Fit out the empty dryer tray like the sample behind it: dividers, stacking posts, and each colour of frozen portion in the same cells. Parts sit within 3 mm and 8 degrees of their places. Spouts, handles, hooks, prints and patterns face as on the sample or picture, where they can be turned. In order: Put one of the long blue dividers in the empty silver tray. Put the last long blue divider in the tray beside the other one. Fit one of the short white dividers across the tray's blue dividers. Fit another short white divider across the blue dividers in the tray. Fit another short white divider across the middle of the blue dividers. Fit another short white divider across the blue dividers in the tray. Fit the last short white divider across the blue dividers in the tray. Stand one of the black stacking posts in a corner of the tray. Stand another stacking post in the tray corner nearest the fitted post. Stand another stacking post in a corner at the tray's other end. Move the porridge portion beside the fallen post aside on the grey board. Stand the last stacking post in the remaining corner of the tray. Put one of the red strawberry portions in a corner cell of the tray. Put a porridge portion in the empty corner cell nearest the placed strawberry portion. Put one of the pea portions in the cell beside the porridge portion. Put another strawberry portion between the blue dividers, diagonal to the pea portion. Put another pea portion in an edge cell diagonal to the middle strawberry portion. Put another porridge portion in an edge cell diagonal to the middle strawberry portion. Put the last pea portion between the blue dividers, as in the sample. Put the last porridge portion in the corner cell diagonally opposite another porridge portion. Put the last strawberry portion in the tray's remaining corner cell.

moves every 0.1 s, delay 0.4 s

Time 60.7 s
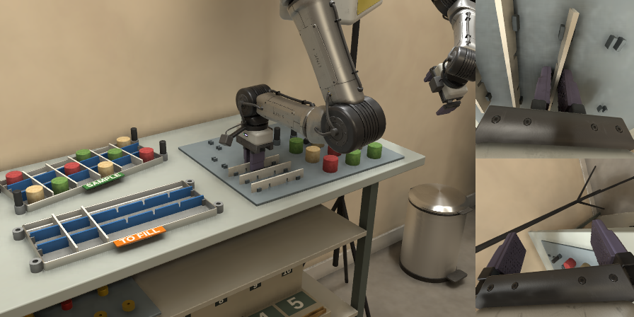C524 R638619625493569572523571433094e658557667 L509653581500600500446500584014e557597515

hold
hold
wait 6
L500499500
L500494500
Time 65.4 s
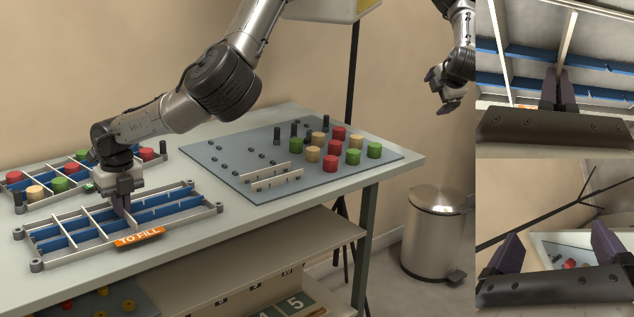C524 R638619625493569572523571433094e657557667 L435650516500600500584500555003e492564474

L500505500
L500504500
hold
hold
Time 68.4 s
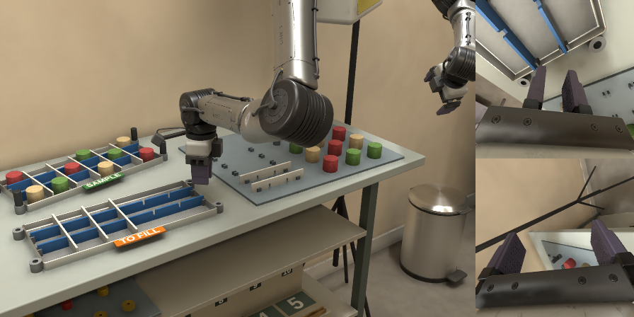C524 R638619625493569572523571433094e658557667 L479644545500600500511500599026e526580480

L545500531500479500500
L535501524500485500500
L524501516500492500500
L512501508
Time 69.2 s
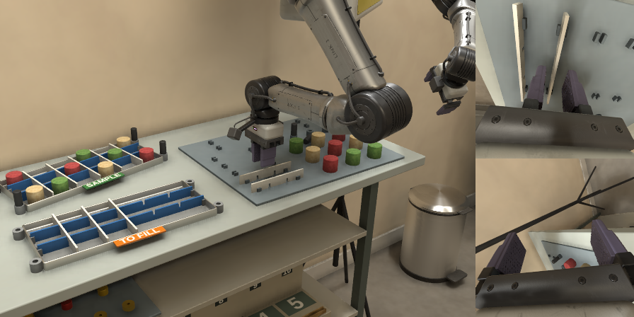C524 R638619625493569572523571434094e657557667 L516644570500600500446500584026e568588508

L499517499e495502498
L499520500e496503500
L500519500
L500512500
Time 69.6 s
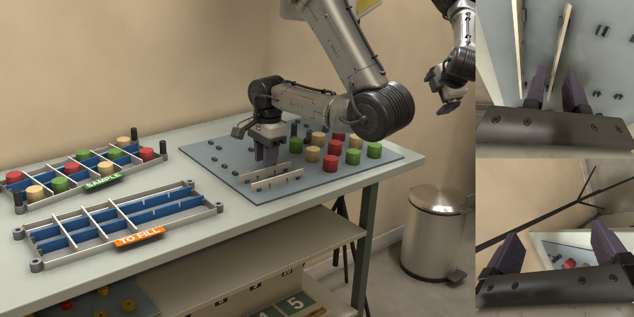C524 R638619625493569572523571433094e658557667 L516644570500600500446500584026e568588508

hold
hold
hold
hold
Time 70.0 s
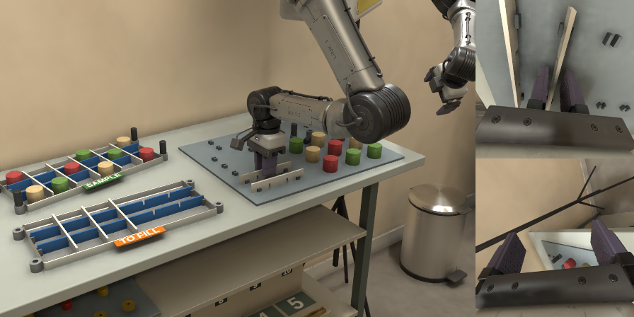C524 R638619625493569572523571433094e657557667 L516652570500600500446500584016e566589508

hold
L500500500500500500486
hold
hold
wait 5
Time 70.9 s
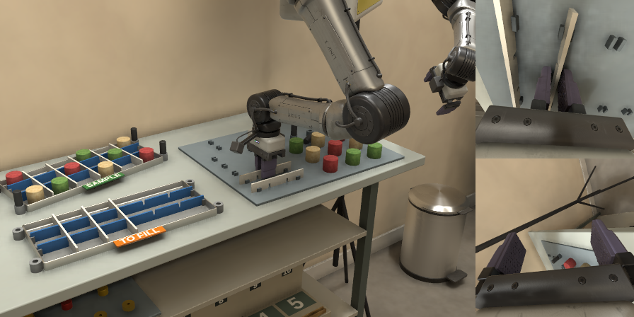C524 R638619625493569572523571433094e657557667 L516653570500600500446500584014e566589508

L500495500
L500487500
L495478496500502500500
L486472490500505500500
L473475482500512500500
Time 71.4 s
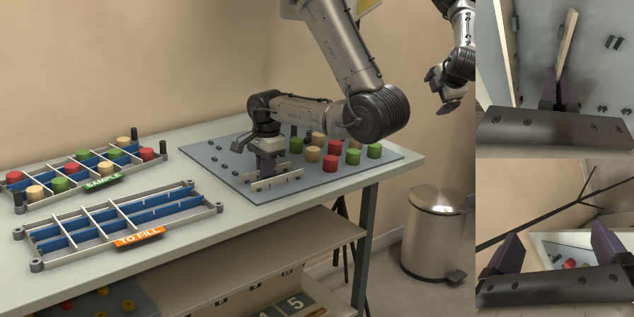C524 R638619625493569572523571433094e657557667 L516653570500600500446500584003e566589508

L461486474500521500500e453500465
L456495470500526500500e443496459
L457499471500528500500
L462500474500529500500
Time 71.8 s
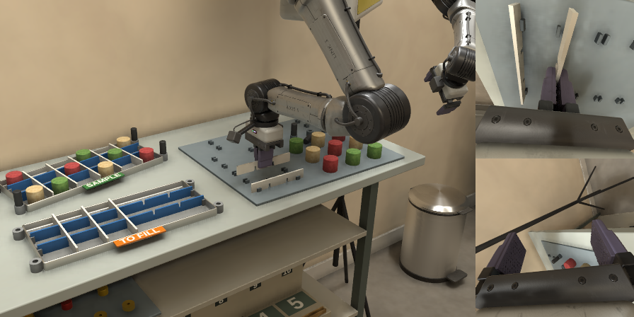C524 R638619626493569572523571434094e657557667 L513644568500600500449500586003e565588505

L465500476500529500500
L465500476500528500500
L465500477500528500500
L465500477500529500500
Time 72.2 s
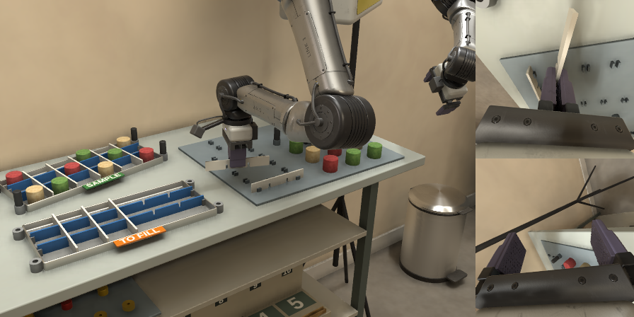C524 R638619625493569572523571433094e657557667 L493640555500600500489500599003e537585486

L465500476500529500500
L464500475500528500500
L461501473500528501500
L459504472500527500500
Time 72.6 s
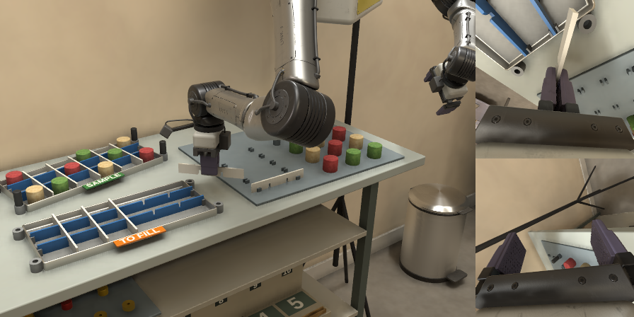C524 R638619625493569572523571433094e657557667 L480640546500600500527500596003e522577478

L458507472500525500500
L464510476500519500500
L478513484500510500500
L490512493
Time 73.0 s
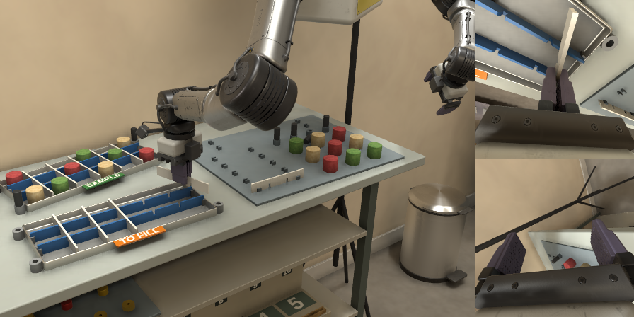C524 R638619625493569572523571433094e657557667 L464641535500600500565500576003e505565471

L498506498500501501500
L500501500
L500500500500500500500
hold
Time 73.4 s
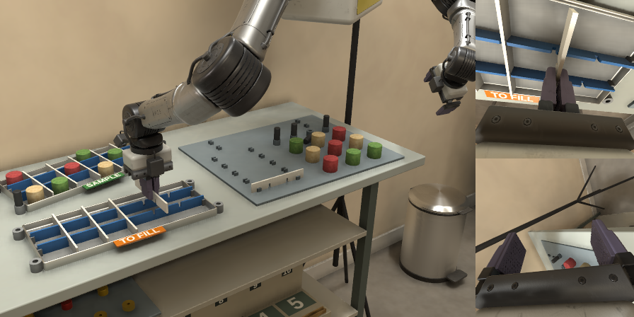C524 R638619625493569572523571433094e657557667 L448646524500600500583500555003e496561471

hold
L500501500
L500503500
L500505501
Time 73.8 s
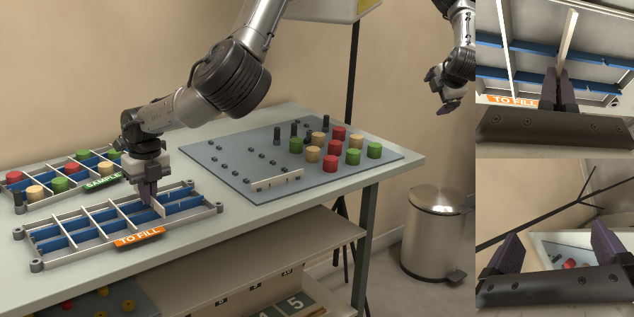C524 R638619625493569572523571433094e657557667 L448646524500600500584500555003e496561471

L500506501
L500506500
L500505499
L500505500
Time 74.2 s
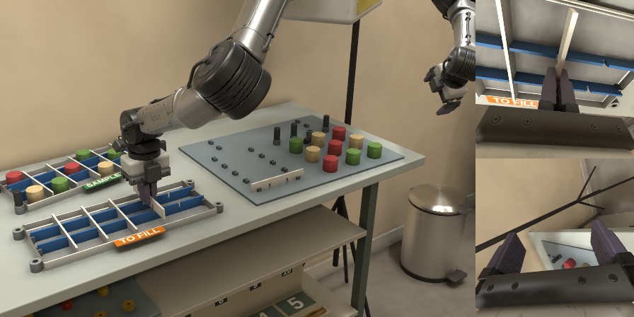C524 R638619625493569572523571433094e657557667 L448647524500600500584500555003e496562472

L500506500
L500506500
L500505500
L500505500
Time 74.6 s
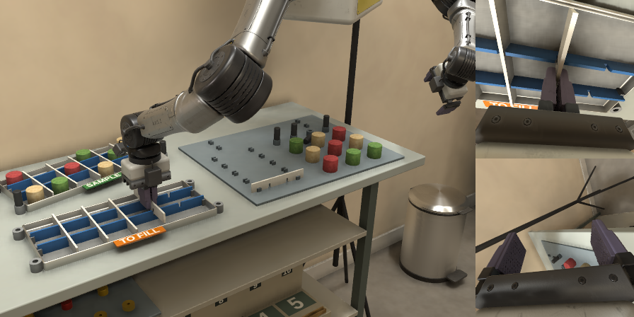C524 R638619625493569572523571433094e657557667 L448650524500600500584500555003e497564473

L500505500
L500504500
hold
L500501500
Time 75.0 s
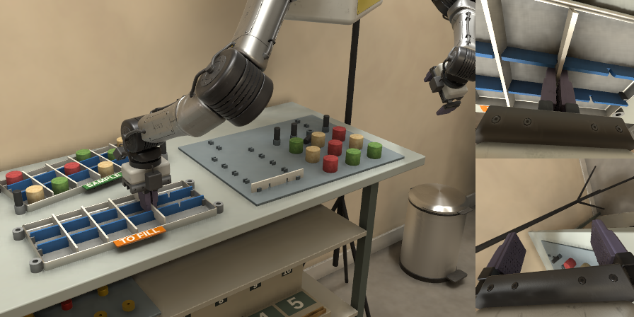C524 R638619625493569572523571433094e658557667 L448652525500600500584500555003e497565473

hold
hold
L500500500500500500523
hold
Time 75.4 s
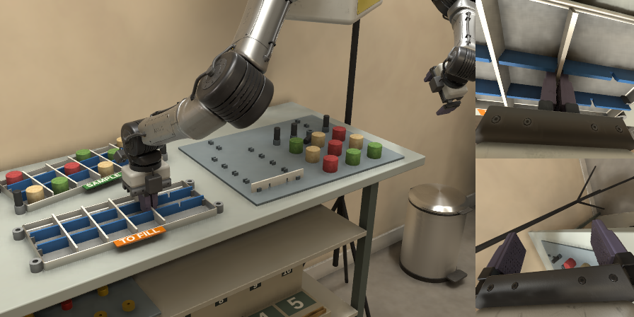C524 R638619625493569572523571433094e658557667 L448654525500600500584500555003e497566474

hold
hold
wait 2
L500496500
L500488500
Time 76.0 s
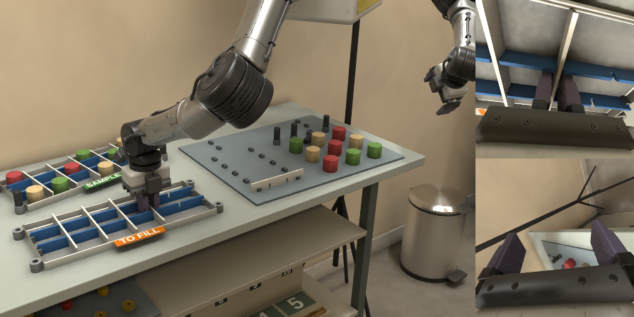C524 R638619625493569572523571433094e657557667 L448654525500600500584500555022e497566474

L507480503500498500500
L519475508500493500500
L532480514500486500500
L543489520500479500500
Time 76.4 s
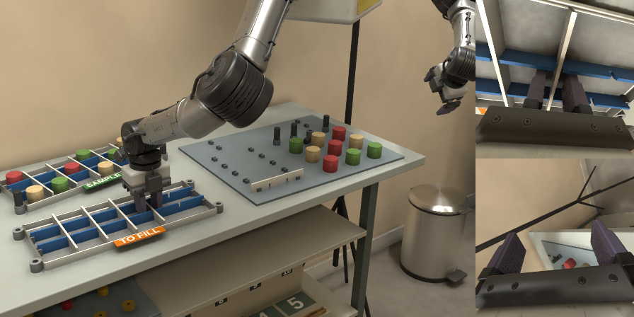C524 R638619625493569572523571433094e657557667 L448652525500600500584500555026e497566474

L547497523501474500500e536518502
L545500522501472500500
L541500519500472500500
L538500518500472500500
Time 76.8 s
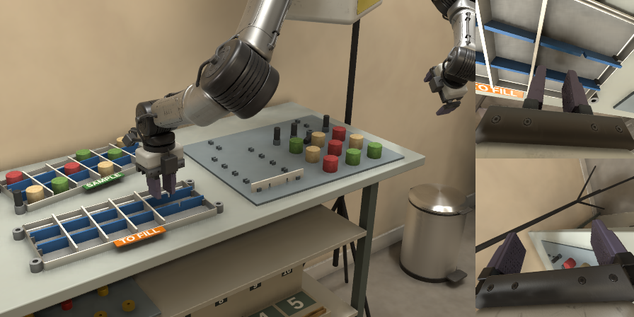C524 R638619625493569572523571433094e657557667 L458643529500600500574501567026e499560470

L537500518500472500500
L537500517500472499500
L538500517500472499500
L538501518500472500500
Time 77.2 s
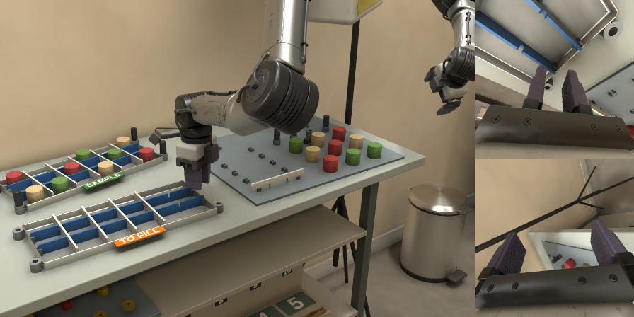C524 R638619625493569572523571434094e658557667 L477643538499600500541500591026e516569472

L540501519500472500500
L542500520500472500500
L544500521500473500500
L545501521500476500500
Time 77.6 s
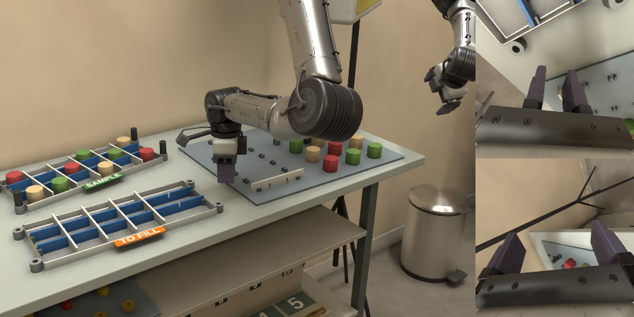C524 R638619625493569572523571433094e658557667 L493643545500600500499500600026e536577479

L539502518500482500500
L528502513500489500500
L515502507500495500500
L506501503
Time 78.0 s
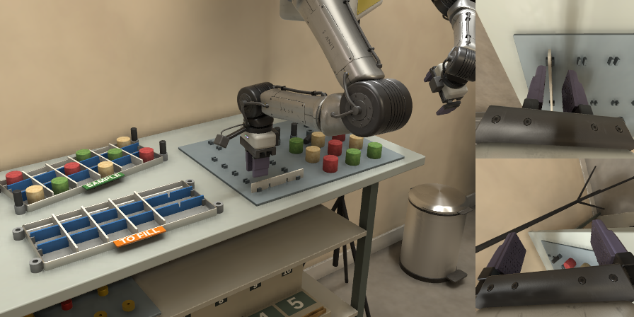C524 R638619625493569572523571434094e657557667 L512643554500600500458500591026e561580491

hold
hold
hold
L499509500500500500488
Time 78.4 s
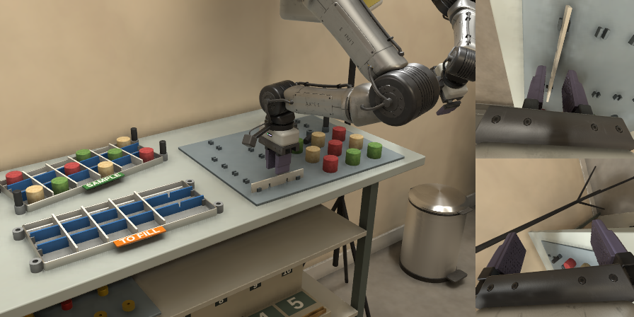C524 R638619625493569572523571434094e658557667 L523644559500600500445500584026e576577500

L500517500
L500520500
L500518500e494505500
L500511500
L500504500
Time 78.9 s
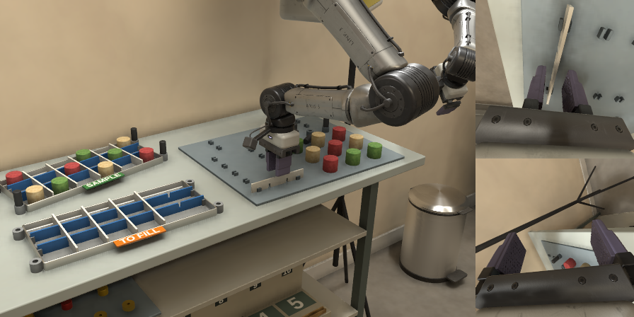C524 R638619625493569572523571433094e657557667 L523647559500600500445500584026e576577501

hold
hold
hold
hold
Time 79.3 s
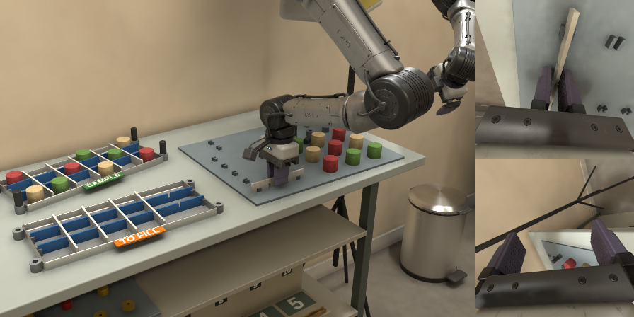C524 R638619625493569572523571433094e657557667 L523653559500600500446500584014e574579501

L500500500500500500486
hold
hold
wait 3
L500495500
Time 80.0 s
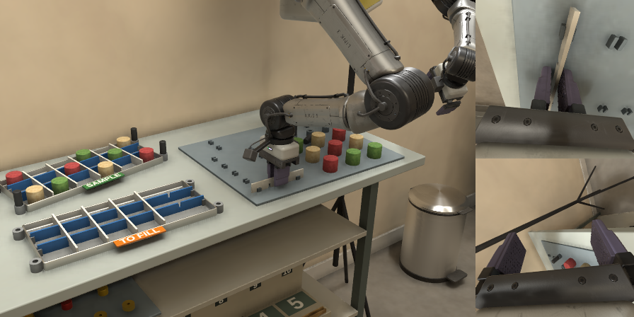C524 R638619625493569572523571433094e657557667 L523653559500600500446500584014e574579501

L500487500
L494480497500503500500
L484475493500508500500
L472478488500514500500
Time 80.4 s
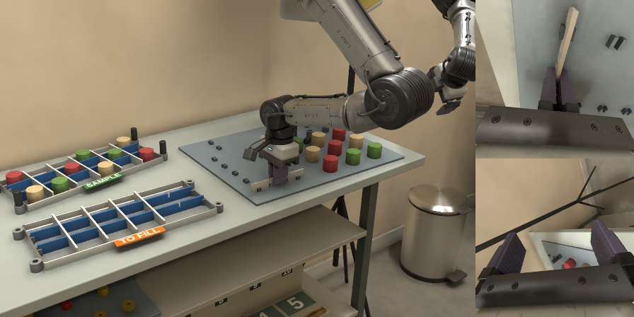C524 R638619625493569572523571433094e657557667 L523653559500600500446500584003e574579501

L463487484500521500500
L461495484500527500500
L463499485500528500500
L467500486500528500500
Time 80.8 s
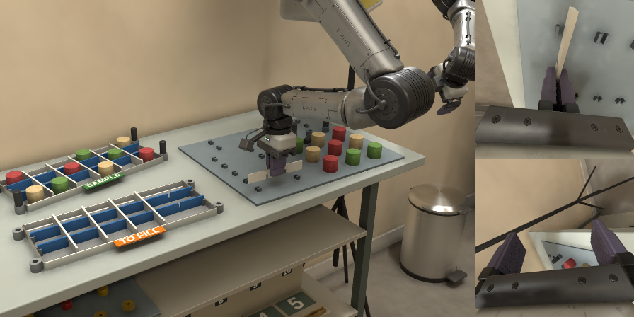C524 R638619625493569572523571433094e657557667 L519643557500600500453500588003e569578495

L469500486500528500500e448491474
L470500487500527500500e449488477
L469500487500527500500
L470500487500528500500
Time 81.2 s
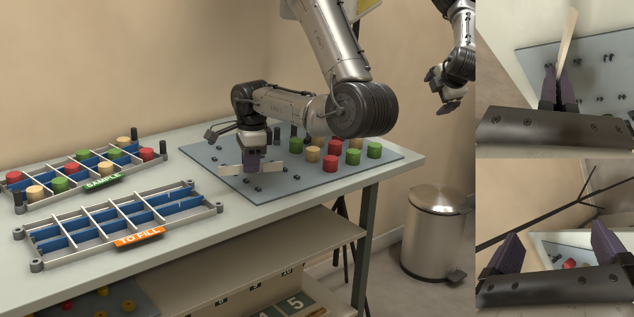C524 R638619625493569572523571433094e657557667 L504641551500600500485500599003e551580486

L470500487500528500500
L468501486500528500500
L465501485500528500500
L463503485500526500500
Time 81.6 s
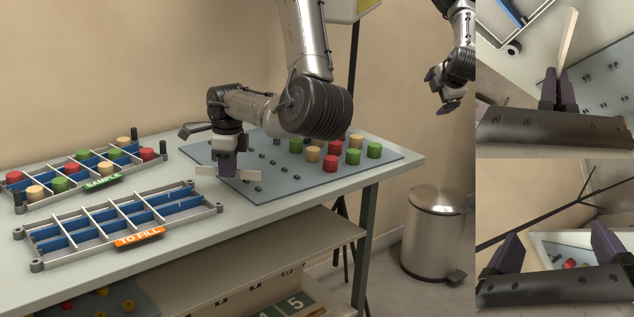C524 R638619625493569572523571433094e657557667 L490641545500600500527500596003e529575476

L462506484500524500500
L467509486500519500500
L478511490500511500500
L489509495
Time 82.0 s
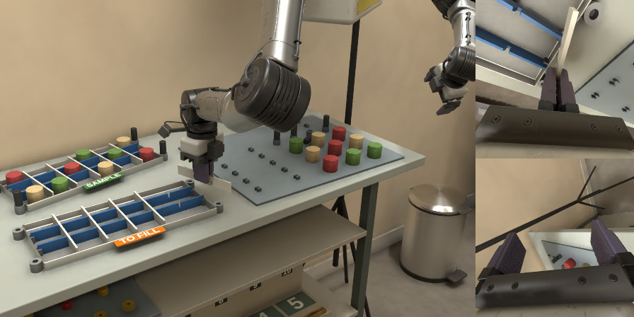C524 R638619625493569572523571433094e657557667 L476642539500600500565500576003e510566471

L497505499500501501500
hold
L500500500
hold
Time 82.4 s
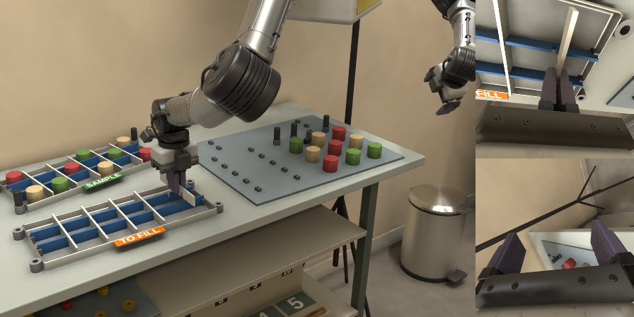C524 R638619625493569572523571433094e657557667 L462645533500600500583500556003e500562471

L500501500
L500503500
L500505500
L500506500
L500505500
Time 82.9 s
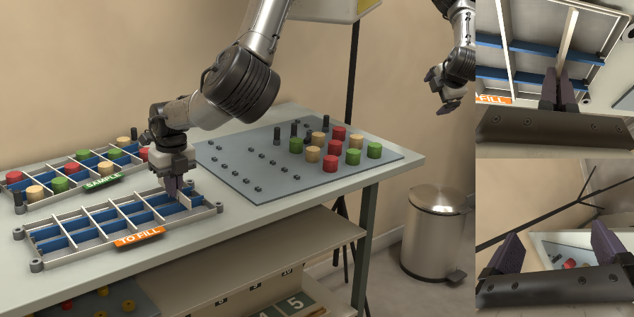C524 R638619625493569572523571433094e657557667 L461647533499600500584500555003e500563471

L500505500
L500505500
L500506500
L500506500
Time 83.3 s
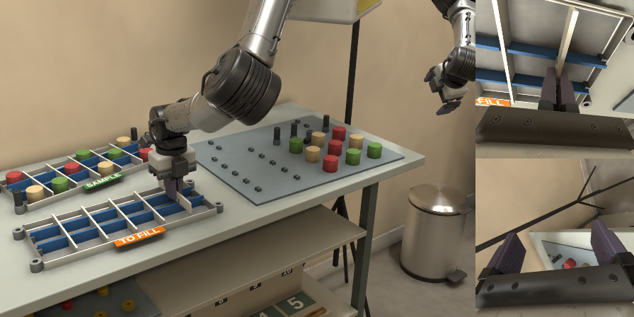C524 R638619625493569572523571433094e658557667 L461648533499600500584500555003e500564472

L500505500
L500505500
L500505500
L500504500
